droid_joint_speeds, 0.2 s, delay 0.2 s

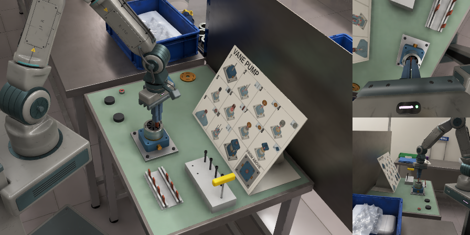R joints -6 25 -52 126 31 42 28, 364 -238 129, 0 0 -100, -100 8 0, 3. Torso joints 510. Base. Camera -439 -954 1047, 60 47 -65, 63 -78 1

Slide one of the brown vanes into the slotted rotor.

[0.00, 0.00, 0.02, 0.02, 0.00, -0.02, -0.04, 1.00, 0.000, 0.000, 0.000, 0.00]
